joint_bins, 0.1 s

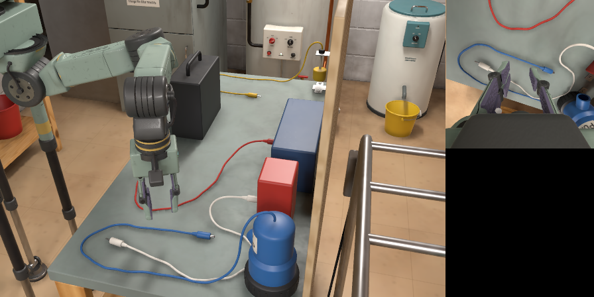R joints -8 107 84 78 74 101 -6, 711 -302 84, -1 3 -100, 91 41 0, 38. Torso joints 599. Base. Camera 1033 -943 694, -24 79 -56, 96 27 -2

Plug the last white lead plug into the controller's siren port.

128 129 128 131 126 126 110 81 128 128 128 128
